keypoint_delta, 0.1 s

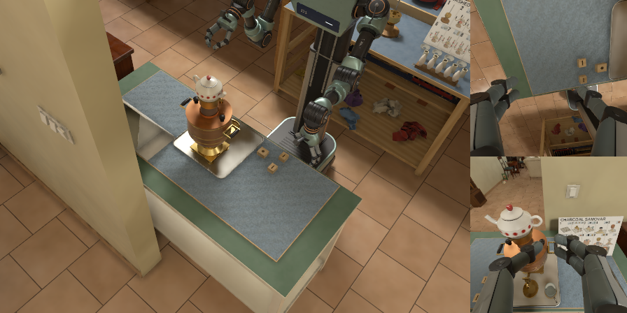R -55 1166 1487, -56 49 -67, -78 -2 63, 17, tips 0 -18 146, 12 17 147, -12 16 146. L 329 1352 1053, 0 100 -1, -57 1 82, 92, tips 0 55 145, 12 -55 146, -12 -54 147. Base. Camera 1664, 3 80 61, 100 -4 0

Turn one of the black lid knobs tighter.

R500500499504500497497500502t500500499i500500500m500500500 L500500500502500496497500503t500500500i500500500m500499500 B500500500
